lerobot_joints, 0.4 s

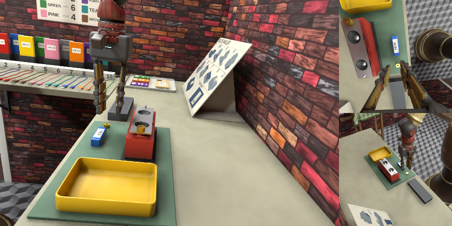R joints -17 24 32 91 0 33 -88, 570 169 75, 0 0 -100, -96 -27 0, 32. Torso joints 251. Camera 884 -328 286, -27 90 -35, 94 33 12
{"j1.pos": -17.2, "j2.pos": 23.5, "j3.pos": 32.4, "j4.pos": 90.7, "j5.pos": 0.1, "j6.pos": 33.0, "j7.pos": -88.4, "grip.pos": 24, "t1.pos": 250.7}

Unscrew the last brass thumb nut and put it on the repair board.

{"j1.pos": -11.3, "j2.pos": 26.6, "j3.pos": 27.2, "j4.pos": 83.4, "j5.pos": -0.1, "j6.pos": 43.1, "j7.pos": -61.4, "grip.pos": 24, "t1.pos": 250.6}
